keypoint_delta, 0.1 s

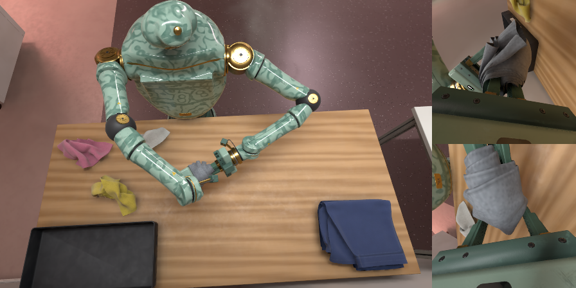R -95 917 212, -4 92 38, 49 35 -80, 67. L -50 900 225, -87 16 -47, 36 86 -37, 13. Base. Camera 1108, 0 93 36, 100 0 0

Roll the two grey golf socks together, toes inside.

R502500502490492517511506483 L500500500502504498498496502 B500500500
